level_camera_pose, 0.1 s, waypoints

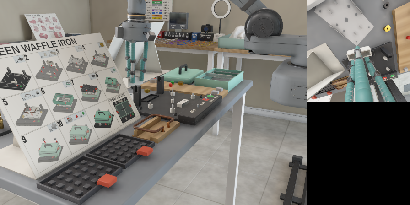R -70 260 1104, -5 100 -2, 16 3 99, 38. Base. Camera 355, 0 31 95, 100 0 0
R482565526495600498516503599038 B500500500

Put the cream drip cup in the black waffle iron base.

R495567524500600500503500600029
